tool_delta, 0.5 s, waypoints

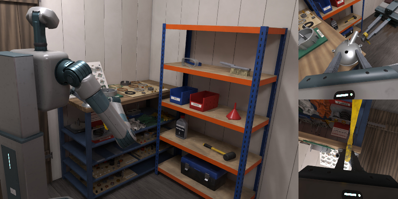R -350 590 1784, -54 39 74, -77 13 -63, 21. L -466 566 1871, 75 65 14, 15 4 -99, 58. Base. Camera 1470, 1 28 96, 100 -4 0

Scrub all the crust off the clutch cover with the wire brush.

R525502494528467464479 L489504510496496496499 B500500500
